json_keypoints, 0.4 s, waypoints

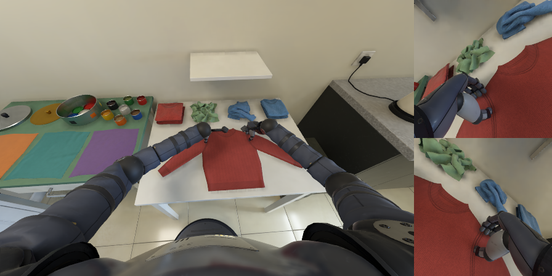R 609 -287 16, 0 0 -100, 100 0 0, 35, tips 15 21 125, 21 71 125, 4 70 125, -12 72 122, -27 74 109. L 610 -28 16, 0 0 -100, -100 0 0, 35, tips 15 -21 124, 21 -72 125, 4 -71 125, -12 -71 122, -28 -74 109. Base. Camera 123 -5 662, 60 -4 -80, -7 -100 0
{"right": {"points": [609.1, -286.7, 136.1, 581.7, -286.7, 16.1, 636.9, -286.7, 16.2], "thumb": [15.0, 20.6, 124.9], "index": [20.9, 71.1, 125.5], "middle": [4.1, 70.5, 125.5], "ring": [-12.4, 71.6, 121.7], "little": [-27.4, 74.1, 109.4]}, "left": {"points": [609.7, -28.0, 135.7, 582.5, -28.2, 15.6, 637.7, -28.3, 15.8], "thumb": [15.3, -21.3, 124.0], "index": [20.8, -71.6, 125.5], "middle": [4.2, -71.3, 125.1], "ring": [-12.4, -71.0, 121.7], "little": [-27.7, -73.9, 109.4]}, "base": [0.0, 0.0, 0.000]}

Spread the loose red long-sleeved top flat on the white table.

{"right": {"points": [609.7, -287.0, 133.6, 589.6, -287.1, 13.6, 629.8, -287.1, 13.6], "thumb": [14.9, 29.3, 124.8], "index": [20.9, 62.5, 125.6], "middle": [4.1, 62.6, 125.5], "ring": [-12.4, 63.7, 121.8], "little": [-27.5, 66.7, 109.4]}, "left": {"points": [610.4, -28.0, 133.6, 588.5, -28.0, 13.6, 632.2, -28.1, 13.6], "thumb": [15.2, -25.8, 124.1], "index": [20.8, -63.4, 125.5], "middle": [4.2, -63.5, 125.2], "ring": [-12.4, -63.1, 121.7], "little": [-27.8, -66.1, 109.4]}, "base": [-0.2, 0.0, -0.001]}
